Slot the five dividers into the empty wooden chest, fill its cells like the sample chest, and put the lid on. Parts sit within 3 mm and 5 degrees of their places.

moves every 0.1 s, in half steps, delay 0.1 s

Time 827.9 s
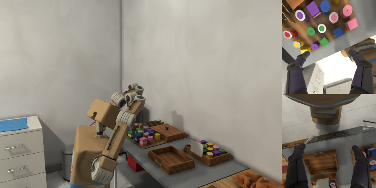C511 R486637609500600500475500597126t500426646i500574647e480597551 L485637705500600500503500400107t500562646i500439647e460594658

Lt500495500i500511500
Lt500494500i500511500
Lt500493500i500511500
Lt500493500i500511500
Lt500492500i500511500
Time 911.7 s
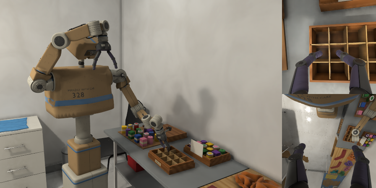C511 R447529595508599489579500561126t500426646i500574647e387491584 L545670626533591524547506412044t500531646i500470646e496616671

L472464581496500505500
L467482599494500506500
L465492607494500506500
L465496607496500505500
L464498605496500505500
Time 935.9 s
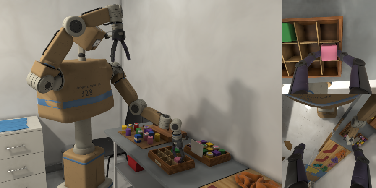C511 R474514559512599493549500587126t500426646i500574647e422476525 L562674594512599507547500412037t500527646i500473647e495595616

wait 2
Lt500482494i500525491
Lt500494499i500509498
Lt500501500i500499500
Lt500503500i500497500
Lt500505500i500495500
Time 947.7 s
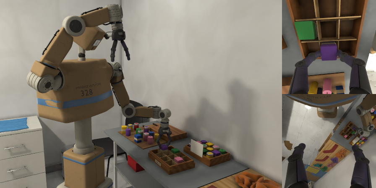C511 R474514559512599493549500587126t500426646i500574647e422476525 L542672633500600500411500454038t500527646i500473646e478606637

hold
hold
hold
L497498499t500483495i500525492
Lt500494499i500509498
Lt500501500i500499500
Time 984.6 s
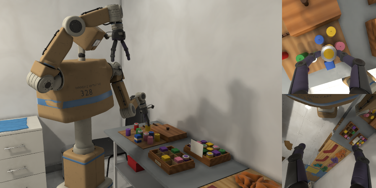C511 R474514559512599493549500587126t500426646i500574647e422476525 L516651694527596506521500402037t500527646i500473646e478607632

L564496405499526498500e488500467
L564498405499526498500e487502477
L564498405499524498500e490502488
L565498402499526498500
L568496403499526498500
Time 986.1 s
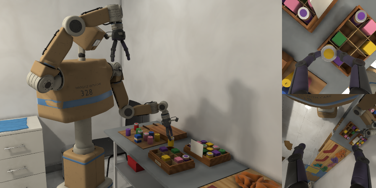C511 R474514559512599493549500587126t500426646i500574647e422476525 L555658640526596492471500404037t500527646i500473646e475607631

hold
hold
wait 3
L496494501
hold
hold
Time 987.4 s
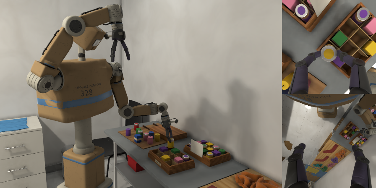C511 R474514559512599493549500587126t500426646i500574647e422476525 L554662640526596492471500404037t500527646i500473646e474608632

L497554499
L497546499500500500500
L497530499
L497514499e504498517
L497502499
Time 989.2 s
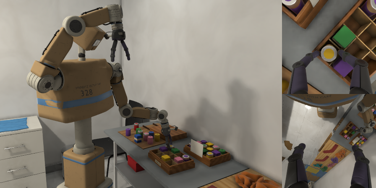C511 R474514559512599493549500587126t500426646i500574647e422476525 L554674640526596492471500404053t500535646i500466646e473608640

L485438517501500502500
L469440540t500499500
L451458564502500503500t500499500
L437476582502500506500
L434488589502500506500
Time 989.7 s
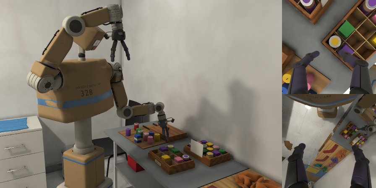C511 R474514559512599493549500587126t500426646i500574647e422476525 L547661650525597493471500404053t500535646i500466646e472608632

L429494592502500506500
L429496592502500506500
L430496590503500505500
L429496592503500505500
L429496592503502505500
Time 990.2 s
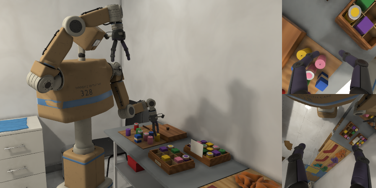C511 R474514559512599493549500587126t500426646i500574647e422476525 L529661674521598493471500404053t500535646i500466646e476607629

L432496590502500506500
L431496591502500506500e511494560
L429496592503500505500e504494567
L431496588503500505500
L431500591503500505500
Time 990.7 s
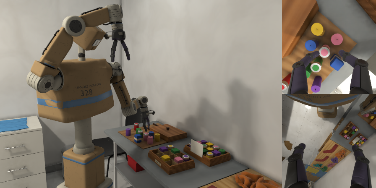C511 R474514559512599493549500587126t500426646i500574647e422476525 L512661698517598495470500405053t500535646i500466646e479606641

L435508583503500505500
L451518564502500503500
L469526537
L484524515501500502500
L492516503
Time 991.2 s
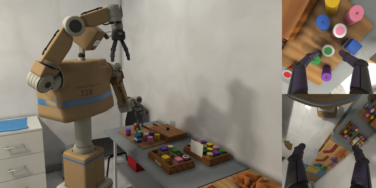C511 R474514559512599493549500587126t500426646i500574647e422476525 L500666714514599495470499405053t500535646i500466646e472605657

hold
L499500498
hold
hold
L498510501
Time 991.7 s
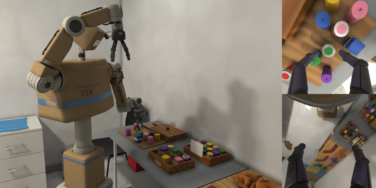C511 R474514559512599493549500587126t500426646i500574647e422476525 L500668714513599496470500405053t500535646i500466646e469605658

L498524504
L497528502
L496524501
hold
L499502498
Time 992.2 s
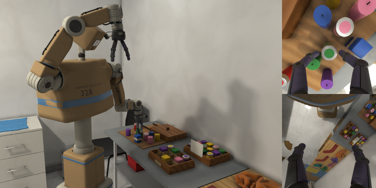C511 R474514559512599493549500587126t500426646i500574647e422476525 L500674715513599495470499405053t500535646i500466646e465605660

hold
hold
Lt500495500i500505500
hold
Lt500495500
Lt500495500i500505500
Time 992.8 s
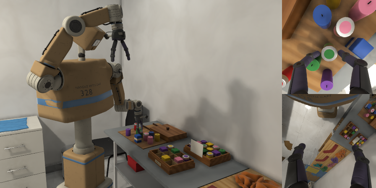C511 R474514559512599493549500587126t500426646i500574647e422476525 L500674715513599496470500405049t500533646i500467646e465605661

Lt500495500i500505500
Lt500498500i500505500
L497496499t500496499i500507499
Lt500487496i500519494
Lt500479493i500530489
Lt500478492i500531487
L497492499t500477492i500532487
L497472499
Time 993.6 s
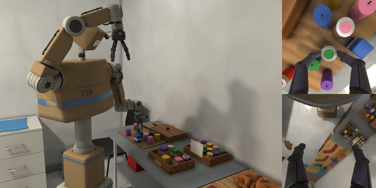C511 R474514559512599493549500587126t500426646i500574647e422476525 L500674715513599496470500405037t500527646i500473646e465605661

L499446498
L499418498
L501404494
L508414473
L522438447e567488456
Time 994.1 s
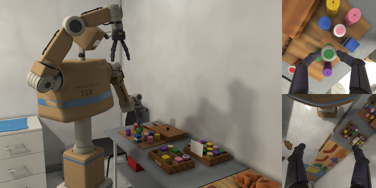C511 R474514559512599493549500587126t500426646i500574647e422476525 L500658714514599496470501405037t500527646i500473646e475604656

L536464421e551494435
L547480404e534500420
L550490398e517502417
L552496394e505502417
L550498395e495502424
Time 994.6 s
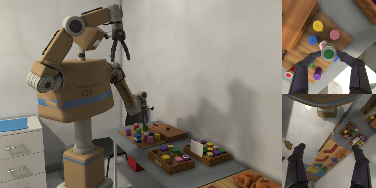C511 R474514559512599493549500587126t500426646i500574647e422476525 L511651692513599496470500405037t500527646i500473646e487603638

L550498395e485502431
L551496397e482502440
L550496398e477502451
L550496398e476502461
L551496397e477502472
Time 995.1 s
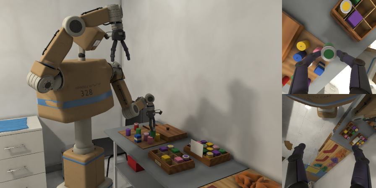C511 R474514559512599493549500587126t500426646i500574647e422476525 L525651665513599496470500405037t500527646i500473646e483603620

L550498398e480504484
L551498397e486504493
L551496397e495504503
L551496397e502502511
L551496397e512500518
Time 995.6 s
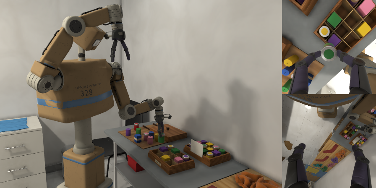C511 R474514559512599493549500587126t500426646i500574647e422476525 L539651638513599496470500405037t500527646i500473646e478604616

L551498399e523496523
L550502398e534492530
L548506401
L537514425
L524522453
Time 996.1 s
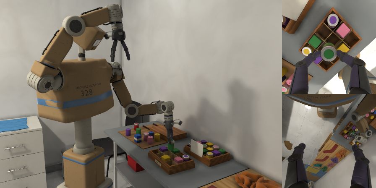C511 R474514559512599493549500587126t500426646i500574647e422476525 L553653611513599497470501405037t500527646i500473646e484603622

L510520479
L503516493
L498508501
L498502504
hold
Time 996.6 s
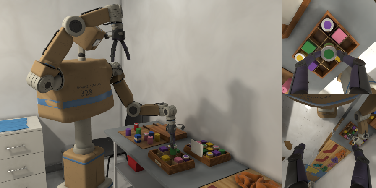C511 R474514559512599493549500587126t500426646i500574647e421476525 L555658607513599496470500405037t500527646i500473646e488602628

hold
L497496499
hold
L497498499
L499508498
L499520498
L499538498
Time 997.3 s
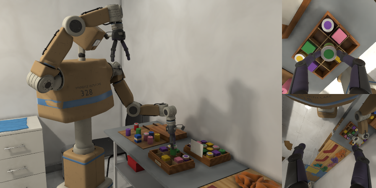C511 R474514559512599493549500587126t500426646i500574647e422476525 L555659607513599496470500405037t500527646i500473646e488602629

L497552499
L498552501
L497546502
L497528499
L497514499
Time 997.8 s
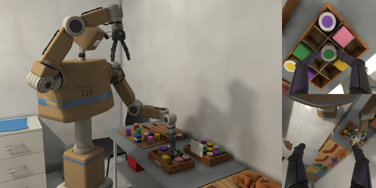C511 R474514559512599493549500587126t500426646i500574647e421476525 L556672607513599496470500405037t500527646i500473646e490601636

L496504498
L496498501
hold
hold
L497498499t500483495i500525492
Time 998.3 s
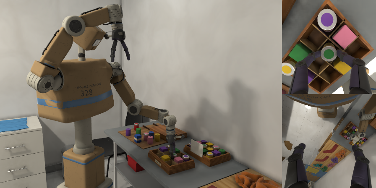C511 R474514559512599493549500587126t500426646i500574647e422476525 L555674607513599496470500405037t500527646i500473646e490601636

Lt500494499i500509498
Lt500501500i500499500
Lt500503500i500497500
Lt500505500i500495500
Lt500506500i500495500
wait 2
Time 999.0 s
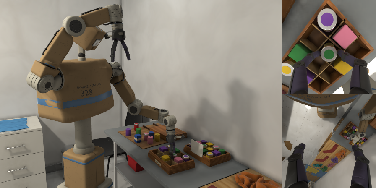C511 R474514559512599493549500587126t500426646i500574647e422476525 L556674607513599496470500405049t500533646i500467646e490601636

L496492498
L496472498
L494452502
L487442520e489506491
L478446543
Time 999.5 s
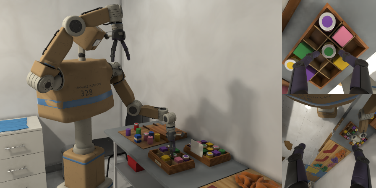C511 R474514559512599493549500587126t500426646i500574647e421476525 L555670607513599496470500405052t500535646i500466646e489601635

L468462567
L458478585
L455490595
L453496596
L453496596e467510483
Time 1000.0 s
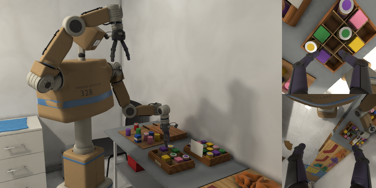C511 R474514559512599493549500587126t500426646i500574647e422476525 L546662627514599495470499405052t500535646i500466646e480606632

L451496597e470510484
L451496597e481506489
L454496593e495502496
L453496596e501500502
L453496596
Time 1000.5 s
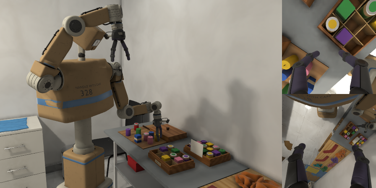C511 R474514559512599493549500587126t500426646i500574647e422476525 L534662652513599495470499405052t500535646i500466646e474607627

L455496595
L454496597
L455502595
L457508588
L468518564
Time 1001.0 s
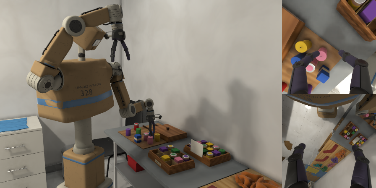C511 R474514559512599493549500587126t500426646i500574647e422476525 L523663677513599495470499405052t500535646i500466646e477607633

L479526538
L488524515
L493514504
hold
hold
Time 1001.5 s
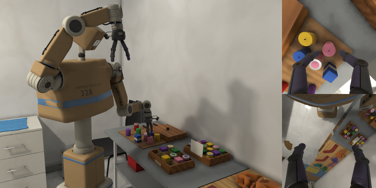C511 R474514559512599493549500587126t500426646i500574647e422476525 L520669685513599496470500405052t500535646i500466646e472608642

hold
L497498499
hold
hold
L497508499
L497522499
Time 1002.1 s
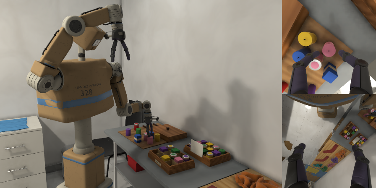C511 R474514559512599493549500587126t500426646i500574647e422476525 L520669685513599496470500405052t500535646i500466646e471608643

L497526499
L497522499
L497512499
hold
hold
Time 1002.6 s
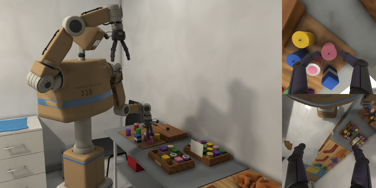C511 R474514559512599493549500587126t500426646i500574647e422476525 L520675685513599496470500405052t500535646i500466646e466608647

hold
Lt500495500i500505500
hold
hold
Lt500495500i500505500
Lt500495500i500505500
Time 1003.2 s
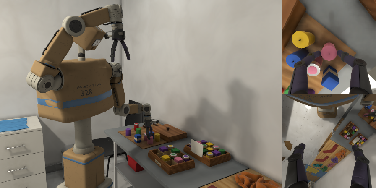C511 R474514559512599493549500587126t500426646i500574647e422476525 L520675685513599496470500405042t500530646i500471647e466608647

Lt500499500i500505500
Lt500493498i500511497
Lt500485495i500523492
Lt500477492i500532487
hold
L497482499t500477492
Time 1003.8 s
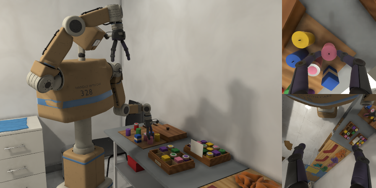C511 R474514559512599493549500587126t500426646i500574647e422476525 L520675685513599496470500405037t500527646i500473646e466608647

L497460499i500532487
L500432500
L500410500
L505408485
L518424462e556478444
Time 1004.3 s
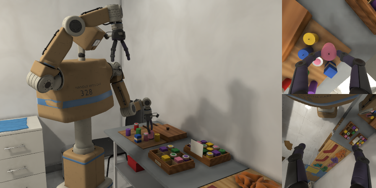C511 R474514559512599493549500587126t500426646i500574647e422476525 L520660685514599496470500405037t500527646i500473646e478606639

L537446440
L553468417
L563484406
L565494402
L565496402
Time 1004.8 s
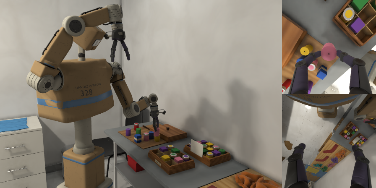C511 R474514559512599493549500587126t500426646i500574647e422476525 L533651666513599496470500405037t500527646i500473646e484603625

L566498401e500500500
L565496402
L566496401
L565496399
L564498400
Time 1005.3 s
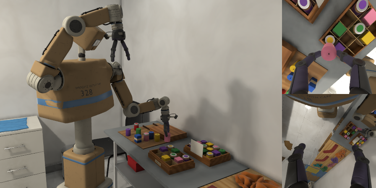C511 R474514559512599493549500587126t500426646i500574647e422476525 L550651641512599496470500405037t500527646i500473646e484604626

L564498400
L563502403
L555510416
L541518439
L522520468
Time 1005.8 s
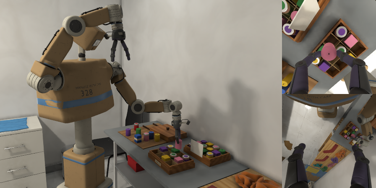C511 R474514559512599493549500587126t500426646i500574647e421476525 L566654617512599497470500405037t500527646i500473646e495598631

L507518488
L501512497
L498506501
hold
hold
